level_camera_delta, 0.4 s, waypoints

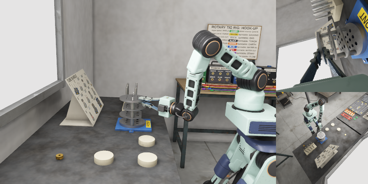R 38 348 1269, -81 -2 59, -2 100 1, 10. Base. Camera 1360, 1 23 97, 100 -4 0

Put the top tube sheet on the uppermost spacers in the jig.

R501497499501499501521 B500500500
